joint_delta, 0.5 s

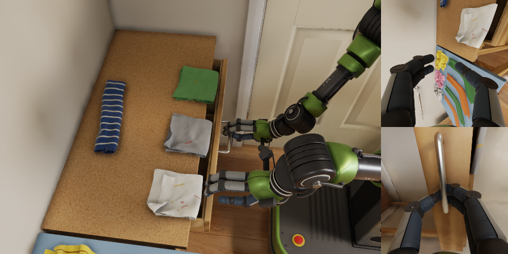R joints -42 -9 62 -63 -31 89, 466 -56 685, 100 5 -8, 8 0 100, 0, tips 0 -5 143, 12 0 144, -12 0 143. L joints 18 -16 134 6 -100 -17, 473 297 961, 85 -1 -53, -53 1 -85, 40, tips 0 29 145, 12 -28 147, -12 -28 146. Torso joints 644. Base. Camera 464 633 1697, 10 -56 -82, -99 -14 -3

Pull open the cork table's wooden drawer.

R466481519501476522500t500523486i500485491m500486492 L501499501500501499501t500501500i500500500m500499500
